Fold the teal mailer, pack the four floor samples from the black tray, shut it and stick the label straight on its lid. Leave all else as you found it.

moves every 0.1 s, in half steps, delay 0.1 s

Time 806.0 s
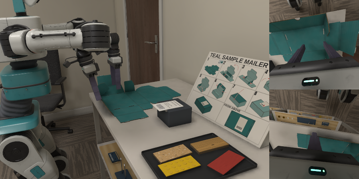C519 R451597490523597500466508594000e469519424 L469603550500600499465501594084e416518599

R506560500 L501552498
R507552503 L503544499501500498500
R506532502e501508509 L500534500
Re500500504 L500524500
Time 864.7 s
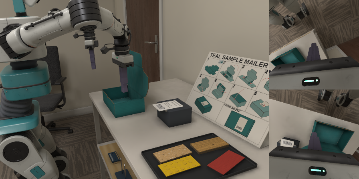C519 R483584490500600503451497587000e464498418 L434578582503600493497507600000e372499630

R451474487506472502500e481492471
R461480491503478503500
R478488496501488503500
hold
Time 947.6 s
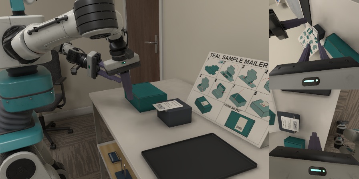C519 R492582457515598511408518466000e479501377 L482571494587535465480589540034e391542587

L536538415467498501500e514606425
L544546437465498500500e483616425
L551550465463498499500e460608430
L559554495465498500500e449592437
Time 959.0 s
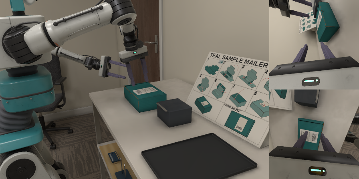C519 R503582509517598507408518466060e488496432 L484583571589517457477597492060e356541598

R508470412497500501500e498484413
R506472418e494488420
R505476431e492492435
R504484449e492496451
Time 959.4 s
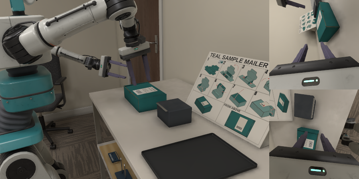C519 R505575490517598507408518466060e488492412 L484583571589517457477597492060e356540598

R502492473
R501498491
hold
hold
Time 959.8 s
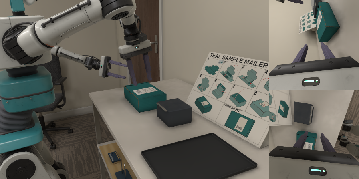C519 R505573483517598506408518466060e487491406 L484583571589517457477597492060e356541598

hold
R500500500
hold
hold
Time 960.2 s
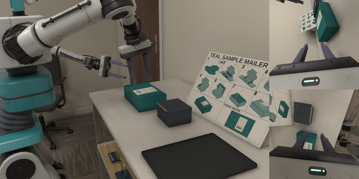C519 R505573483517598506408518466060e487491406 L484583571589517457477597492060e356541598

hold
hold
hold
hold
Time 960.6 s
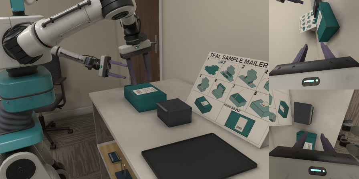C519 R505573483517598506408518466060e487491406 L484583571589517457477597492060e356541598

done
